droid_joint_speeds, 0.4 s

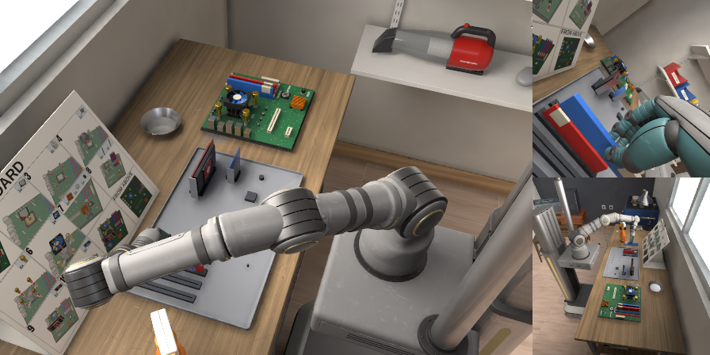R joints -47 64 -21 43 -21 112 116, 473 194 103, -18 -27 -94, 1 -96 28, 3, tips 13 31 104, 20 46 105, 6 47 105. Torso joints 495. Base. Camera 153 622 926, 18 -63 -76, -95 -31 3

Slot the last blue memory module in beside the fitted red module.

[0.00, 0.00, 0.00, 0.00, 0.00, 0.00, 0.00, 1.00, 0.000, 0.000, 0.000, 0.000, 0.000, 0.000, 0.000, 0.000, 0.000, 0.000, 0.000, -0.110, 0.000]
